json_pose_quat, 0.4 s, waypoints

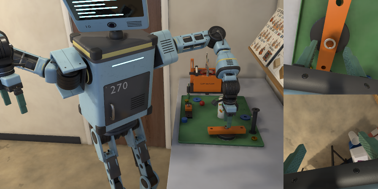R 126 -498 1234, 0 1 -100, 97 26 1, 110. L 345 448 870, -1 0 -100, -77 63 1, 54. Base. Camera 1059 -586 1627, -75 51 -43, 59 81 -7
{"right": {"position": [0.126, -0.498, 1.234], "rotation": [0.001, -0.610, -0.793, -0.005], "gripper": 0.110}, "left": {"position": [0.345, 0.448, 0.870], "rotation": [0.006, 0.429, -0.903, -0.002], "gripper": 0.054}, "base": [0.000, 0.000, 0.000]}

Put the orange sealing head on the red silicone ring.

{"right": {"rotation": [0.000, -0.610, -0.793, -0.004]}, "left": {"position": [0.346, 0.446, 0.823], "rotation": [0.002, 0.429, -0.903, -0.002]}}
